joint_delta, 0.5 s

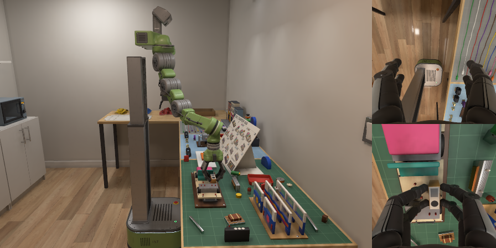R joints 61 32 6 51 147 107 84, 338 -660 869, 2 0 -100, 100 1 2, 23, tips 18 -19 145, 18 20 145, -18 20 146, -18 -18 145. L joints 92 -26 65 77 68 -157 157, 68 547 1006, 0 0 -100, 100 1 0, 126, tips 18 74 147, 18 -74 147, -18 -74 147, -18 74 147. Torso joints 829. Base. Camera 174 -1763 1407, 3 97 -24, 100 -3 0

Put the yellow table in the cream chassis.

R499479538534464571465505t500497501i500503501m500503500r500496501 B500500500
